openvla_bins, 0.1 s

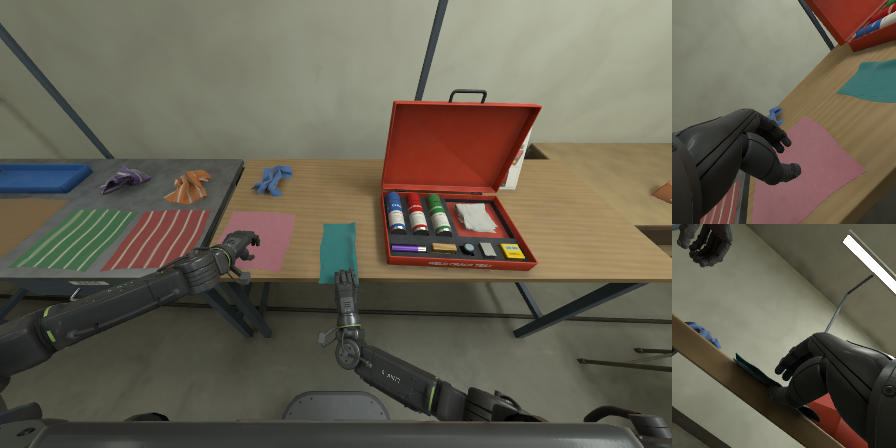R 9 163 679, -9 -40 91, -4 -91 -41, 16, tips 13 22 105, 18 51 105, 3 51 105, -11 51 103, -23 75 91. L -236 74 644, 6 37 93, -16 92 -35, 24, tips 13 -21 105, 18 -58 105, 3 -57 105, -10 -58 102, -23 -60 92. Base. Head 0 49. Camera 636, 0 -66 -75

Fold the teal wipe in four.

128 129 128 128 128 128 23 128 129 128 128 126 128 128 126 128 128 127 128 128 128 128 128 128 128 128 128 128 78 128 128 128 128 128 128 128 128 128 128 128 128 128 128 128 128 128 128 128 128
